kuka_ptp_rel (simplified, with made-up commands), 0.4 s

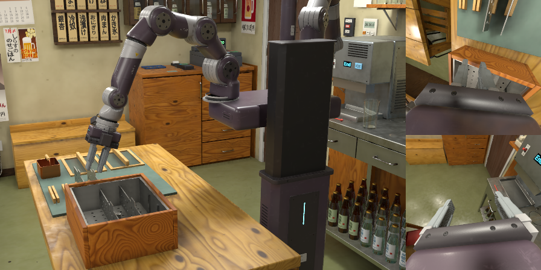R joints 59 3 23 132 122 46 6, 371 -446 1180, 84 -22 -50, -11 -96 24, 94. L joints 99 34 31 89 -3 5 84, -17 663 975, -6 36 -93, -1 -93 -36, 26. Torso joints 819. Base. Camera -1387 914 1464, 88 -40 -28, -41 -91 0

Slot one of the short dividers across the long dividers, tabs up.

R: PTP_REL {A1 0.00, A2 -0.09, A3 -0.01, A4 0.09, A5 0.01, A6 0.01, A7 -0.02}
L: PTP_REL {A1 -13.37, A2 10.67, A3 -8.30, A4 -12.80, A5 -1.58, A6 23.07, A7 15.70}
